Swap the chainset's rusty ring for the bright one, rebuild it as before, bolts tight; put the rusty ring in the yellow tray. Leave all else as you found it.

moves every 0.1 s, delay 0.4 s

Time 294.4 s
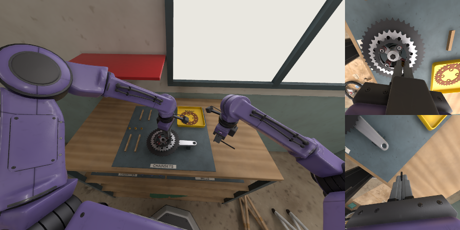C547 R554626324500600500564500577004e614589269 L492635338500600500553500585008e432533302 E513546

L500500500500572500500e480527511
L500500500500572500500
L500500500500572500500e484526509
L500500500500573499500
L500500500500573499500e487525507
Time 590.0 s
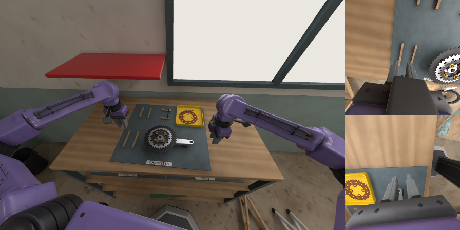C547 R549626324500600500505500400024e613575270 L433626346500600500599500489022e378571283 E513546

hold
hold
hold
hold
hold
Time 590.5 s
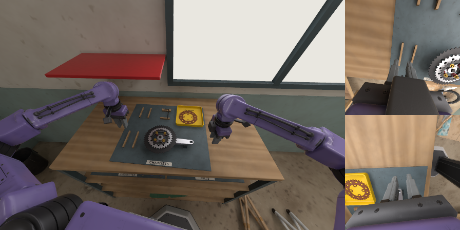C547 R549626324500600500505500400024e613575270 L433626346500600500599500489022e378571283 E513546

done
